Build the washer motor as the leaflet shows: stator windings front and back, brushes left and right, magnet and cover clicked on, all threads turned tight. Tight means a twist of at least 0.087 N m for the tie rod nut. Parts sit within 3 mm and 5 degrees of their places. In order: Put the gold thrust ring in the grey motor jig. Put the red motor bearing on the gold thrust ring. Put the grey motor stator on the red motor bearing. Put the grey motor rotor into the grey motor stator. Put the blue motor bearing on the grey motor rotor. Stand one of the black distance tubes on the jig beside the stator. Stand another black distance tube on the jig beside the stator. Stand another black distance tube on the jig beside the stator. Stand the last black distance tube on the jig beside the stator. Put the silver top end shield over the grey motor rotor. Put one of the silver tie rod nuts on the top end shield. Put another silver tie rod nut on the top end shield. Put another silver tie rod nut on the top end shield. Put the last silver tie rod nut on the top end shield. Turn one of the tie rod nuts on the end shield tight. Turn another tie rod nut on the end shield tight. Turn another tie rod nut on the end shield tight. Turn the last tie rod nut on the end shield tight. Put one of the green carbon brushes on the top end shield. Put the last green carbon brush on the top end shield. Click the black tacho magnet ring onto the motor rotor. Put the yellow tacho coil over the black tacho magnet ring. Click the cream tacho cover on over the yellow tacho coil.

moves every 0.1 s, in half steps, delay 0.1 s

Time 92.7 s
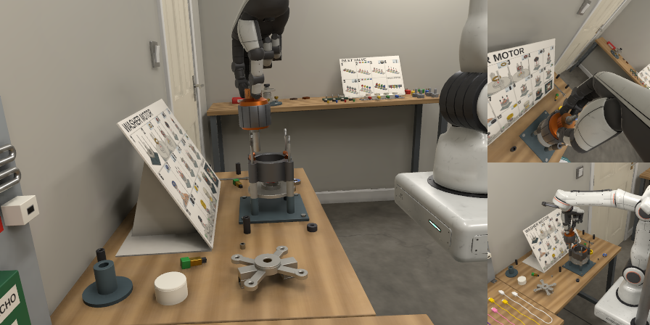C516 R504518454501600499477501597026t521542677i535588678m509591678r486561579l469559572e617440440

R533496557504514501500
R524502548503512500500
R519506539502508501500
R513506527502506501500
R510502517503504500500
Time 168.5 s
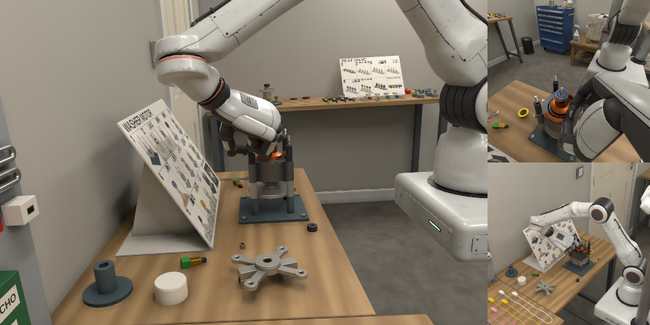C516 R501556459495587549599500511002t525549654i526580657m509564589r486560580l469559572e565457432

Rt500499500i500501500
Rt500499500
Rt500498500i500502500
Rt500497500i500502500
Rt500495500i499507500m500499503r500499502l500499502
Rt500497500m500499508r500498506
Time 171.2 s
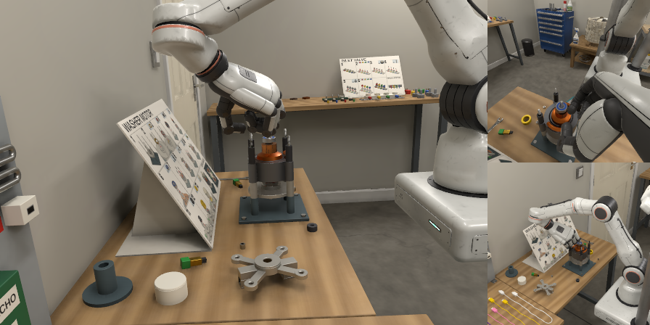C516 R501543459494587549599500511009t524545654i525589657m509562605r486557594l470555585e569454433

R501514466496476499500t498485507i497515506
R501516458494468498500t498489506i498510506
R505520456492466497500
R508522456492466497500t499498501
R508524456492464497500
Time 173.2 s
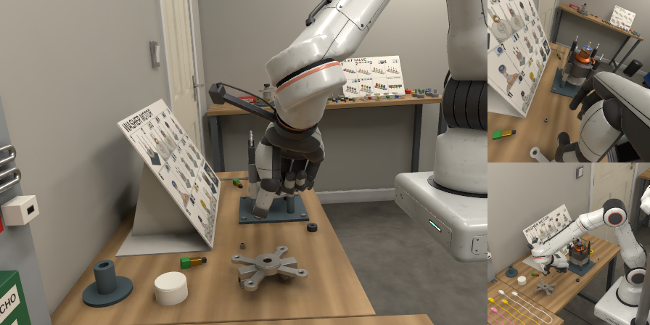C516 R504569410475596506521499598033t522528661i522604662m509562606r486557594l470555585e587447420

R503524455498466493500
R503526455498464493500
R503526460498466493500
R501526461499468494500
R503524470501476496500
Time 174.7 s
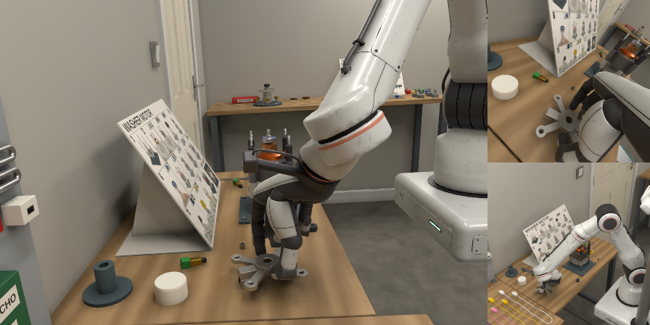C516 R504587392484599495475501597033t522528661i522604662m509562606r486557594l470555585e584451412

hold
hold
hold
Rt502506493i501495494
Rt503512493i502489494
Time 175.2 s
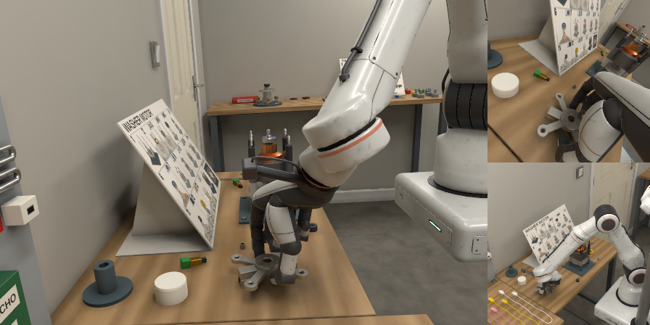C516 R503589392483598495475501597033t522529661i522604662m509562606r486557594l470555585e583452411

Rt502511495i502489496
Rt499499502i501494499
Rt499499503i501495498m500500498r500500499l501500499
Rt500507500i502491495m500499495r500500496l501500496
Rt501515496i502488494
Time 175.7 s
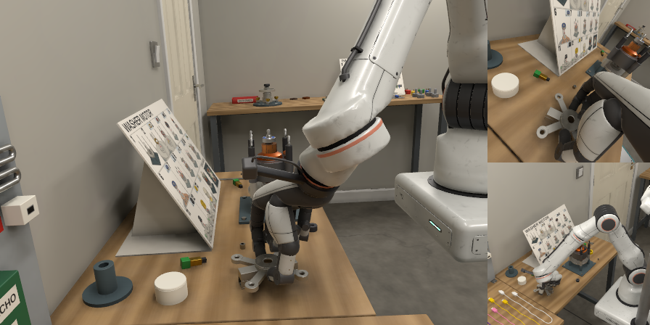C516 R503588392483598495475501597024t523533658i524594656m509562604r486557593l470555584e583452411

Rm500500495r500500496l501501496
Rt502515493i502488496m500500495r500500496l501501496
Rr500500496
Ri502488496m500500496r500501496l500501497
Rt501513495m500500496r500501496l500501497
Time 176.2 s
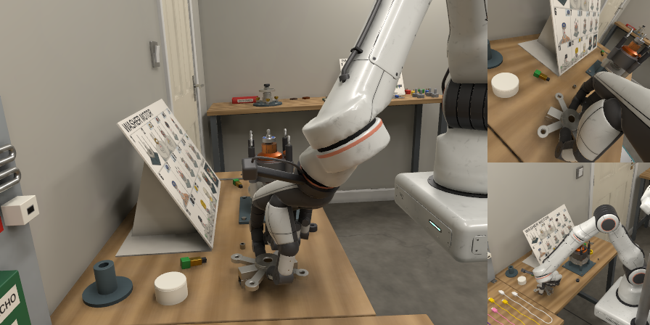C516 R503589392484599495475501597021t524536656i525594656m509561596r486557586l470557578e583452411

hold
R500490503m500501496r499501496l500501497
R500478503
R503462510500496500500
R504450525500490500500t502513496m500502498r500502499l500501499
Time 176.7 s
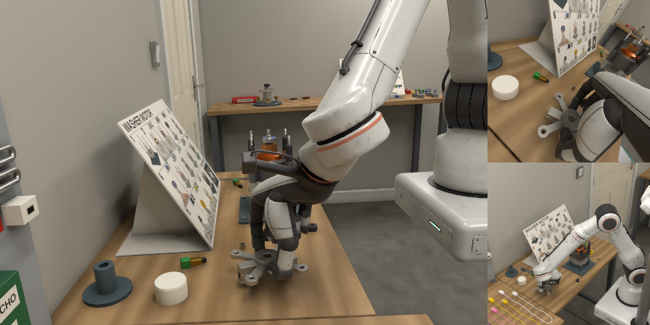C516 R503586392484599495474501597021t523536655i525594656m509562591r486558581l469558573e584451412

R504440545500480500500
R504434565498470499500
R506434576498464499500r499502499
R508434580500462500500
R508436576500464500500
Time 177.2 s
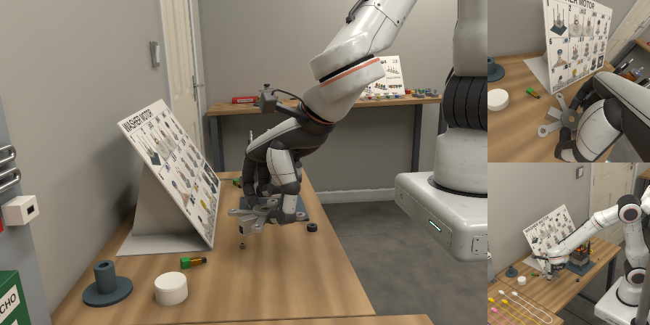C516 R504569407486599489451502587022t524536656i525594656m509564589r486561580l469559572e600442429

R507434578500464500500
R506436576503464500500
R506436576503464500500
R504440568503468500500
R505446561503472500500
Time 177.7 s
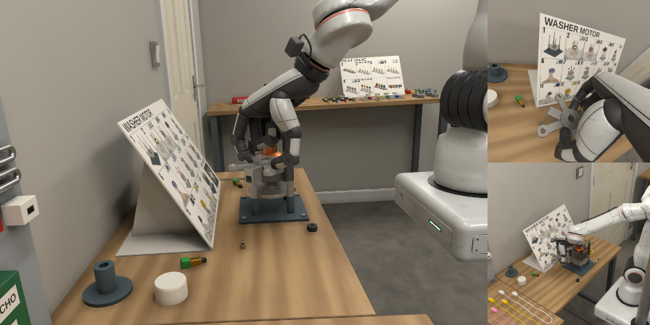C516 R506552427492599485423503564022t524536656i525594656m509564589r485561579l469559572e626440443

R505454554501474498500
R505458551500474500500
R505462551502476501500
R505466551503478500500
R502468551503478500500
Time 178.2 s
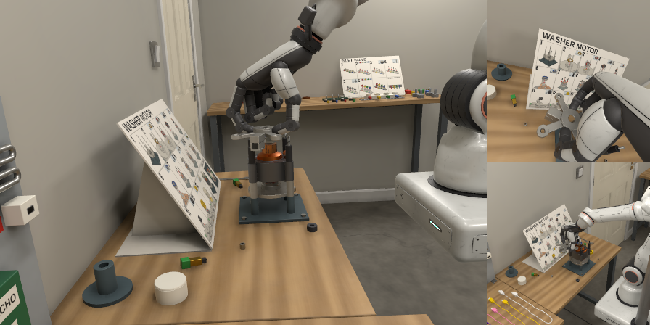C516 R507540442495599484410503544022t524536656i525594656m509564589r485561579l469559572e639443440

R503472550500478500500
R505476551500478500500
R505478554500476500500
R510488557500476500500
R511494563500474500500
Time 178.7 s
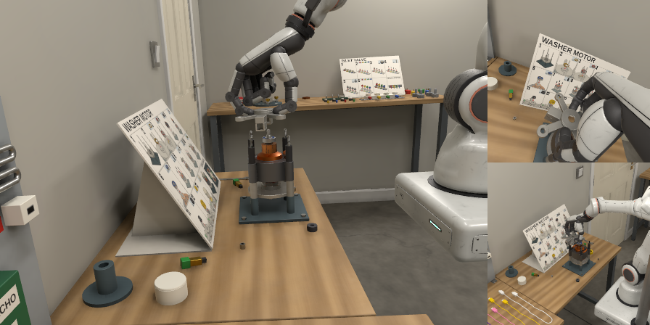C516 R508533456499599483403503523022t524536656i525594656m509564589r485561579l469559572e638443434

R512504558499476502500
R513518550500480503500
R515532534500486503500
R508536516
R503530502500498500500t502513495i502488496
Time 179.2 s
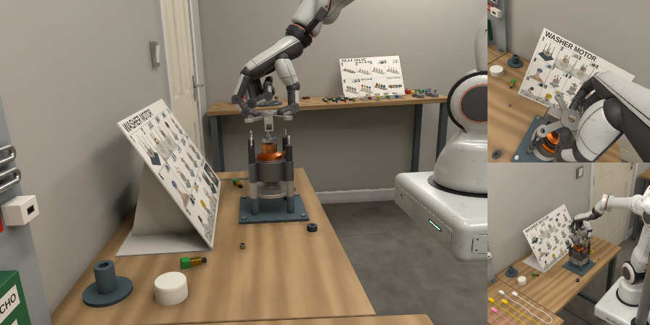C516 R511538469499598482400501506022t524536656i525594656m509564589r485561579l469559572e629441433

R503516500
hold
hold
R500498500
hold
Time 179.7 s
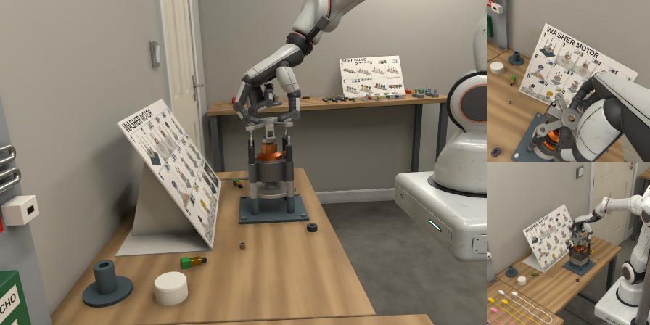C516 R511541469500598482400501505022t525536655i525595656m509564589r485561579l469559572e628441434

hold
R498500499
hold
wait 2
R500500500502496504500
R500504500505494506500
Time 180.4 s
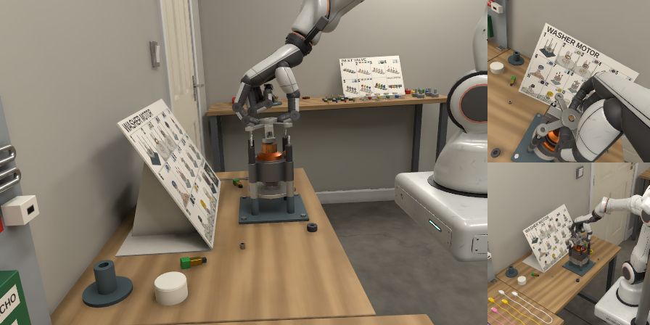C516 R511541468500598482400501505022t525536655i525595656m509564589r485561579l469559572e627441434

R502512501504496505500
R503516500503498502500
R502518501502498501500
R500516500
R500514500
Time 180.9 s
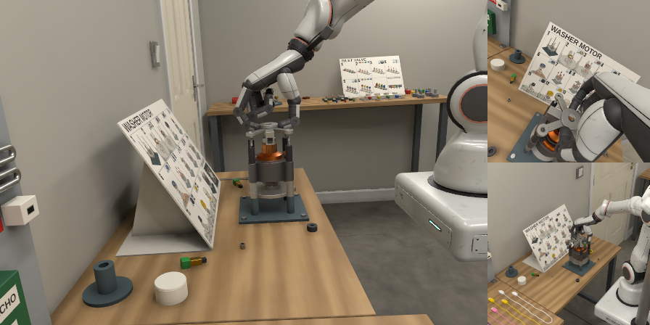C516 R511545469497599486400497502022t525536655i525595656m509564589r485561579l469559572e627441434

R500514500
R500514500
R500514500
R502514501
R502512501
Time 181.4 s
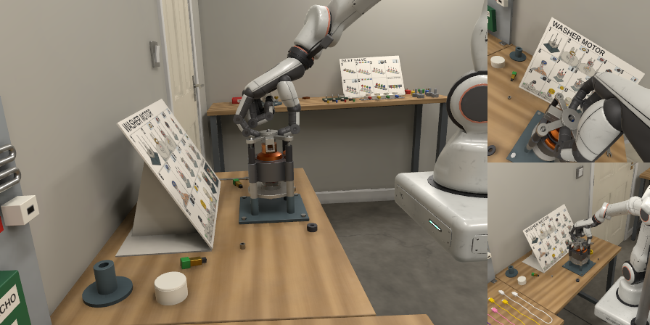C516 R511549469497599485400497502022t525536655i525595657m509564589r485561579l469559572e625440435

R500506500
R500502500
hold
hold
Rt500510497i501490497
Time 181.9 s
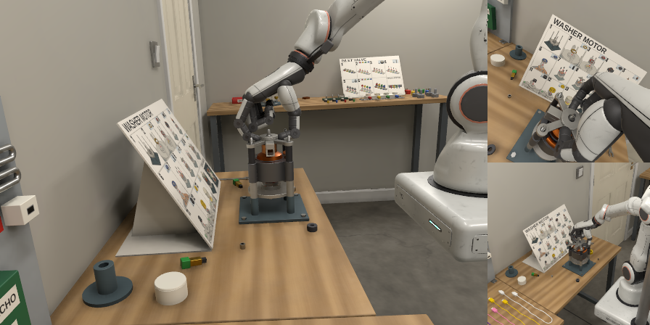C516 R511551469497599485400497502022t525536655i524595657m509564589r485561579l469559572e624440436

Rt500503499i500497499
Rt500499500i500501500
Rt500499500i500501500
Rt500499500i500502500
Rt500498500i500502500
Rt498495503i499506501m500499503r500499502l500499502
Rt497495504m500499508l500500504
Rt498498501m500499508r500497508l501497507
Rt499501499m500500509r500498506l501498504
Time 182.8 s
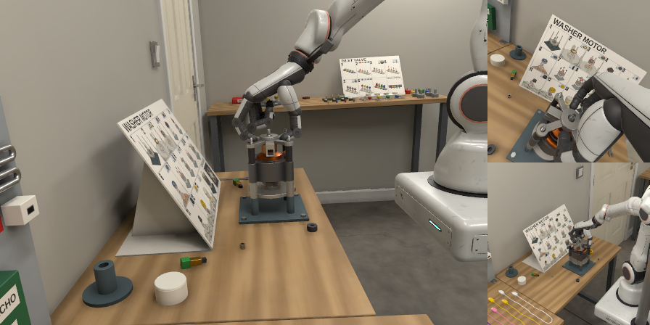C516 R511551469497599485400497502032t523529658i523602658m509563595r486560582l468559575e624440436

Rt500502498m500499508l501498507
Rm500499507r500500503l501499505
Rr500500503l501499504
Rr500500503l501500502
R500498500r500500503
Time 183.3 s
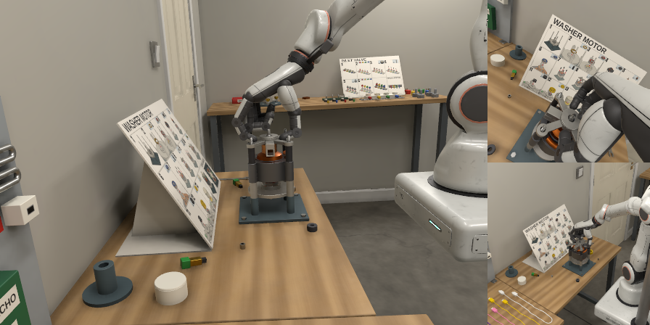C516 R511551469497599485400497502030t523531656i523602658m509562605r486558590l469555584e624440436

R500490500r500500503
R500478500
R502466501r500499502
R503462500
R501466498
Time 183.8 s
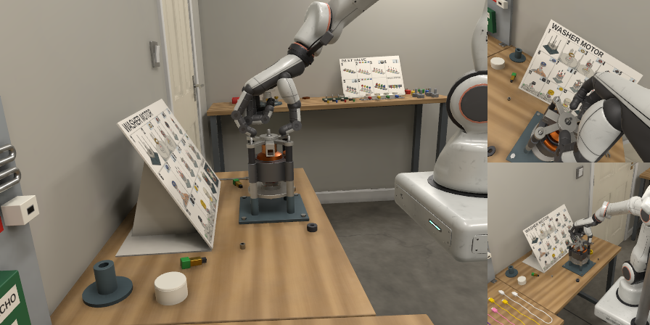C516 R511546469497599485400497502030t523531656i523602658m509562605r486557594l470556584e626440434

R500472500
R500484500
hold
hold
hold
B498497500
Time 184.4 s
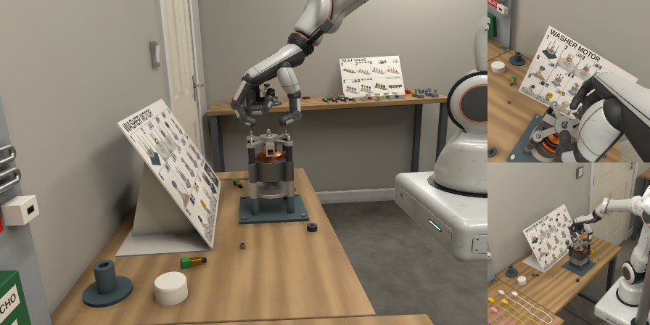C516 R511541468497599485400497502030t523531656i523602658m509562605r486557594l470556584e629441433

B491487500
B482474500
B474463500
B470458499
B471458499
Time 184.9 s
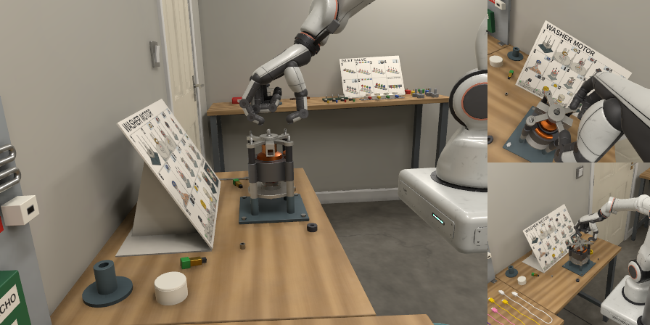C516 R517541478497599486400497502030t523531656i523603658m509562605r486557594l470556584e635441443

B476465500
R498500499 B483475500
B492489500
hold
hold
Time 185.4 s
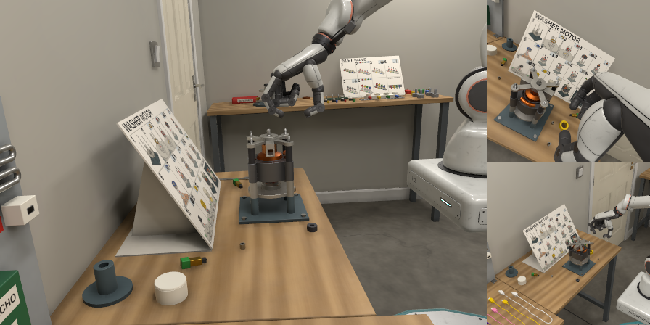C516 R530541495496599485400497502030t523531656i523603658m509562605r486557594l470556584e647441459

hold
hold
R500518503503494500500t501502498i500498498
R498542506504488501500t502507499i501492499
R498566509506484499500t501512499i501488499
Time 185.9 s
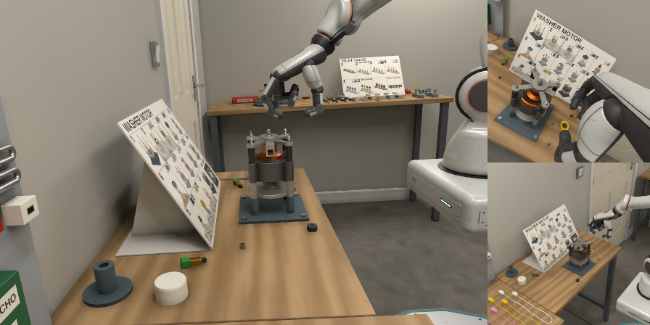C516 R529543495497599486400497500029t523531656i523602657m509562605r486557594l470556584e646441459

R500582513508478499500t501510500i501488500
R500594513510474500500t500503500i500495500
R499600514512474501500i500497500
R499600514512474501500t500499500
R500594513510476503500t500502500
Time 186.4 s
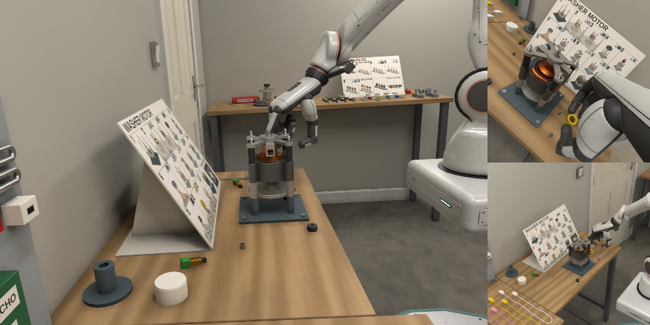C516 R529566498500600494402499479013t524541655i525589657m509562605r486557594l470556584e629440469

R501572508508482503500t500500499
R501548506506488502500t501503499i501496499m500500499r500501498l500500499
R500522503t500503500i500499500m499500500r500501500l500499500
Rt500503499i500498499
Rt500502500i500502500m500500501r500500501
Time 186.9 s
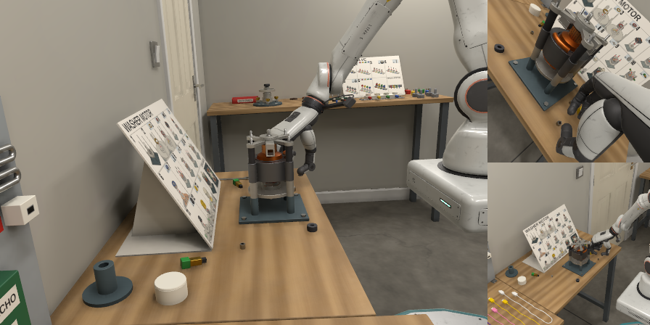C516 R529584501500600500407500464009t525544654i525586656m509562604r486557593l470556584e616443479

Ri500501500l501500500
hold
hold
R501514498499494502500
R501530498499488502500
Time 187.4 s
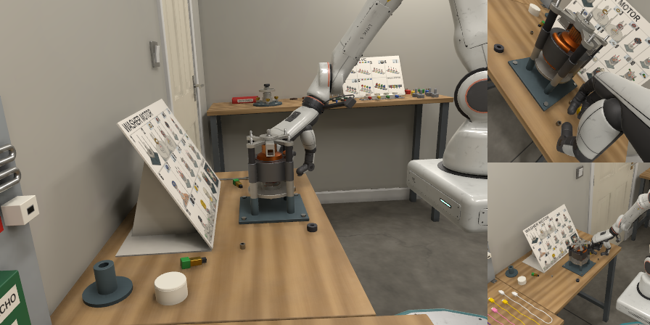C516 R528584501500600500407500464008t525545654i525588656m509562605r486557594l470555584e616443478

R501538498500490500500
R500538500500494500500
R503530500
R502518501
hold
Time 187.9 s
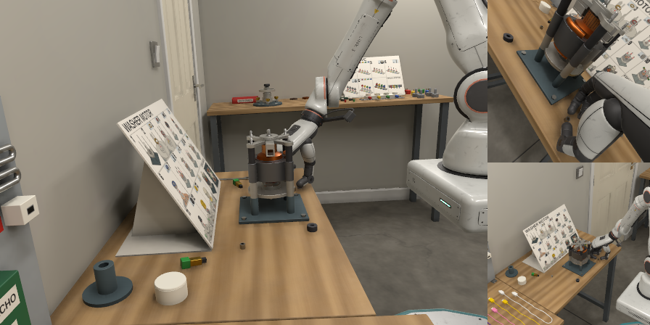C516 R529593500500600500409500457008t525545654i525588656m509562605r486557594l470555584e608446484

R501502498
hold
hold
Rt500503500i500498500
Rt500505500i500496500
hold
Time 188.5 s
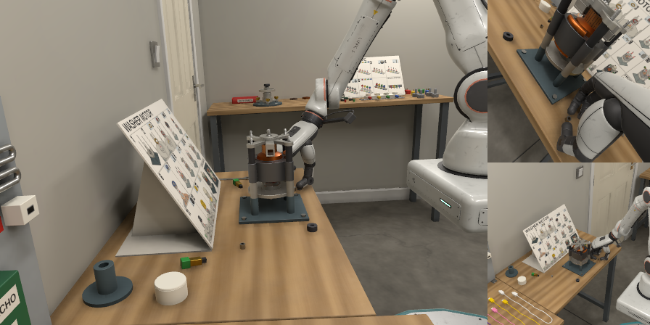C516 R529594500499600500409499458006t525547654i525587656m509562605r486557594l470555584e607446484

Rt500503500i501496500
Rt500502500i501496500
Rt499502500i500496501
R502498501t500503500i500496501
Rt500499500i500499500
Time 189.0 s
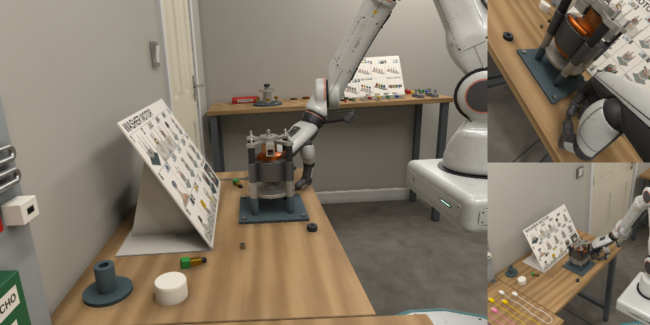C516 R529594500499600500409499458000t524551655i526581656m509562605r486557594l470555584e607446484

Rt500501499i500499499m500500499r500500499
Rt501503498i501497498m500500496r500500496l500501497
Rt501506497i501496497m500499495l501500496
Rm500500495r500500496l501501496
Ri500495498m500500495r500500496l501501496
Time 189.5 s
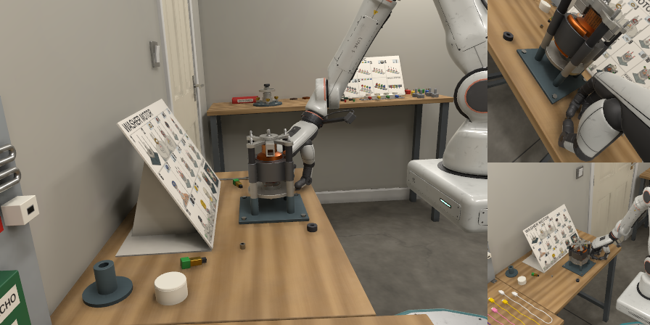C516 R529594501499600500409499458000t525552654i527579655m509561601r486557590l470556581e608446484

Rm500500496r500500496
Rm500500496r500501496l500501497
Rm500500496r500501496l500501497
R500486500m500500496r500501496l500501497
R501474498500502500500m500500496r499501496l500501497
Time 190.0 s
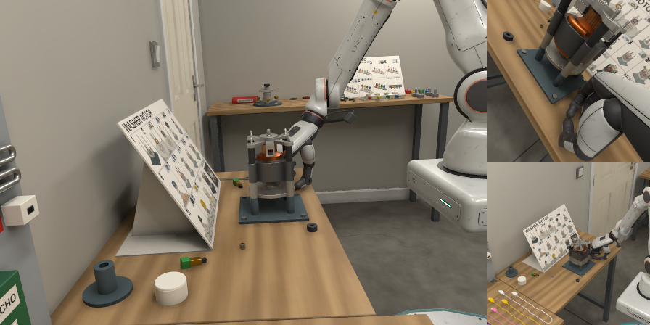C516 R529593501500600500409499458000t525553654i526579656m509562594r486558584l470558576e608446484

R500462497500506500500
R499456494501512498500m500501498r499502498l500501498
R497448490500520497500
R496442485498528496500m500502498r500502498l500501499
R496438485498534496500
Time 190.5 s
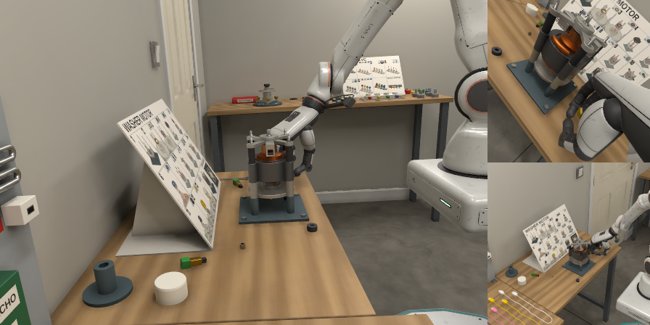C516 R528582499501600499405500469000t525553654i526579656m509563590r486560580l469559573e617442477

R496440485500534497500
R496444485500532497500
R498448486498530496500
R497452488498528496500
R497454488500528497500
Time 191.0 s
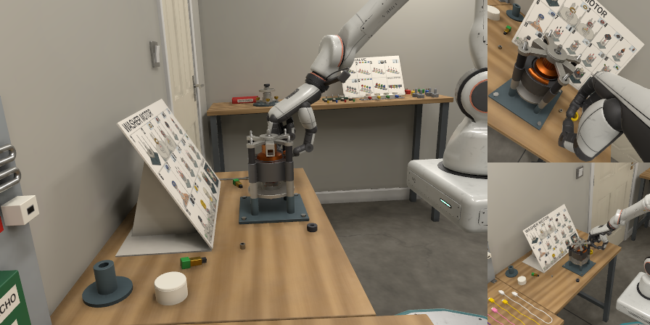C516 R527566495503600498400503499000t525553654i526579656m509564589r486561579l469560572e633440467

R497458488498528499500
R497460488498528499500
R497462488500526500500
R496464485502526501500
R496466485502528501500
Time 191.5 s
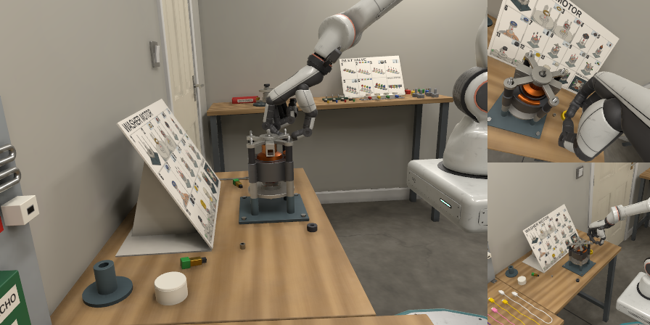C516 R526555491503600496403503525000t525553654i526579656m509564589r486561579l469560572e644440463

R496466485502530501500
R495462484502532501500
R496460482503534500500
R494462478503534500500
R493468475503534500500
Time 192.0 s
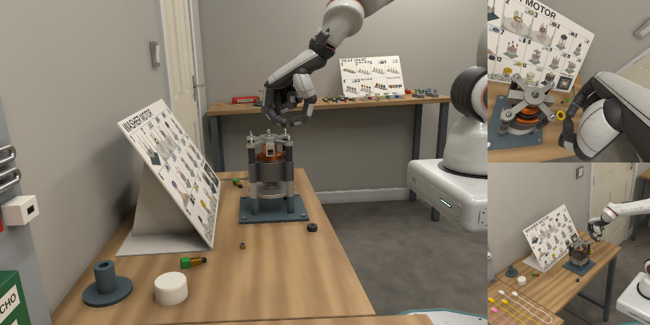C516 R525545486500600497415501553000t525553654i526579656m509564589r486561579l469560572e651441464

R492480474503532500500
R490492473503528500500
R493506480503520500500
R498516489501510498500
R501514496
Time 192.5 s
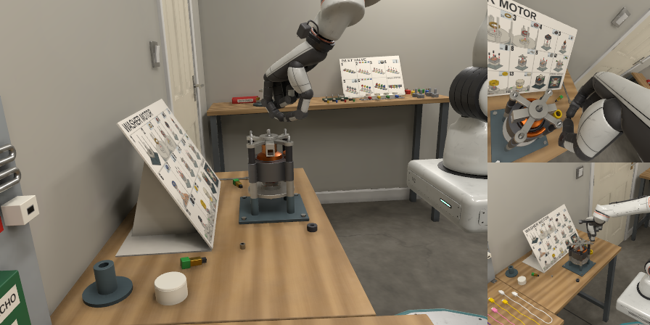C516 R523542480499600500431499572000t525553654i526579656m509564589r486561579l469560572e647441467

hold
hold
hold
R500506500
R500512500
R500514500
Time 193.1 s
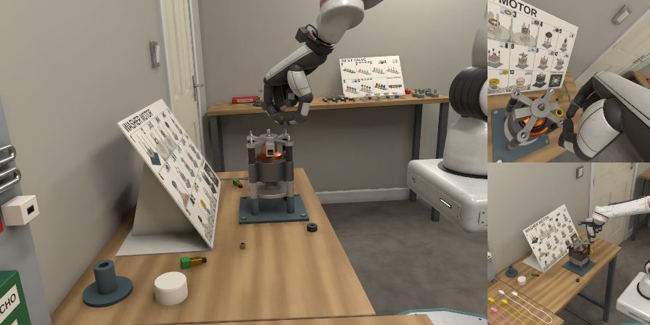C516 R523544479499600500431500572000t525553654i526579656m509564589r486561579l469560572e646440467

R500512500
R502512501
R502512501
hold
hold
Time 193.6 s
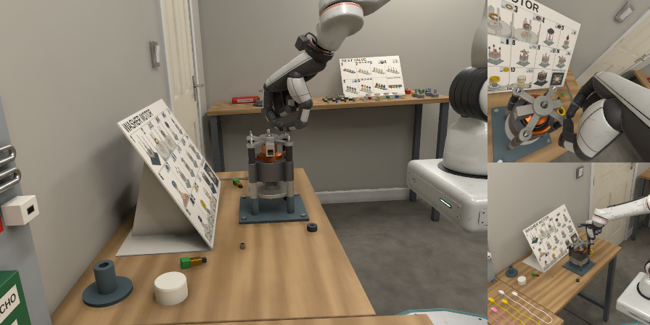C516 R523547479500600500431500572000t525553654i526579656m509564589r486561579l469560572e644440467

hold
Rt500502499i500497499
Rt500499500i500499500
Ri500501500
Rt500498500i500502500
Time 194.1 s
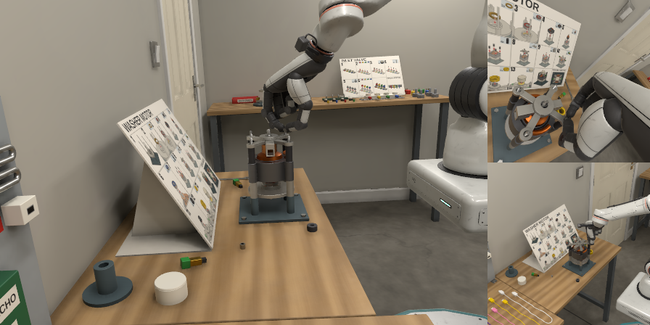C516 R523548479500600500431500572000t525552654i526580656m509564589r486561579l469560572e644440467

Rt500498500i500502499
Rt500497500i500503499
Rt500495501i499506500m500499506r500500504l501498504
Rm500499508r500498505l500498504
Rm500499508r500497510l501497508
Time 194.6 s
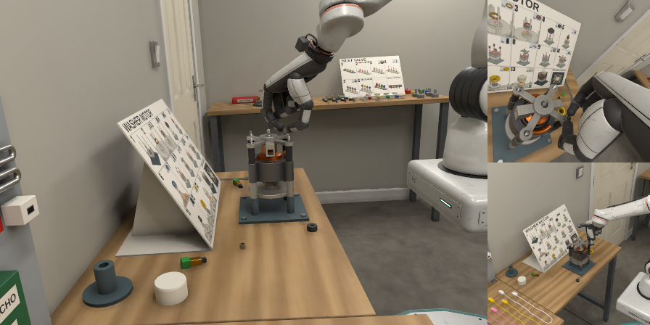C516 R523548479500600500431500572004t524549654i526584656m509563590r486561580l469559573e644440467

Rm499500509l500499505
Rt500499500m499499507r500500505l500500504
Rm500499505r500500503l501500502
Rm500500503r500500503l501500502
Rl501500502
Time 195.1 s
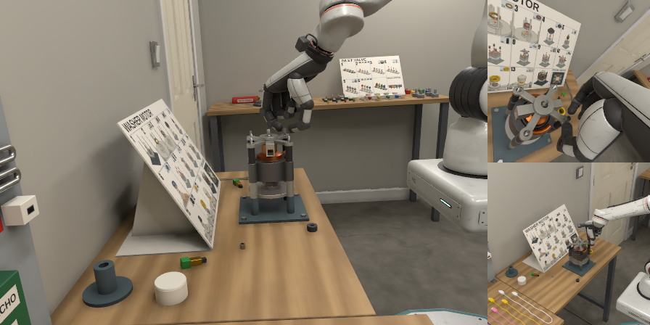C516 R523548479500600500431500572008t524545654i525588656m509561603r486558591l469557581e644440467

Rm500501502r500499502l500500502
Rl500499502
R500492500m500500501
R500476500l501499501
R500464497
R498460489500502500500
